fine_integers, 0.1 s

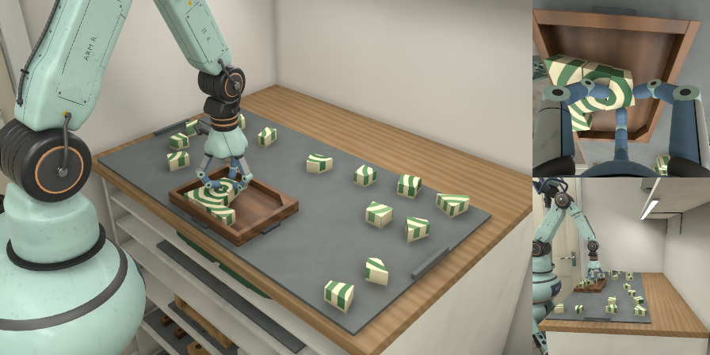R 377 9 928, -1 -1 -100, 90 -45 0, 35, tips 0 -27 133, 23 13 133, -21 12 133. Base. Camera -277 -825 1592, 58 63 -52, 72 -69 -3
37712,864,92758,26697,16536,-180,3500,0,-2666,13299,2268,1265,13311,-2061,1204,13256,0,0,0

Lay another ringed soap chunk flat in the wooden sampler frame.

37712,864,93058,26695,16538,-177,3812,0,-2966,13299,2468,1365,13311,-2261,1304,13256,-20,14,-1
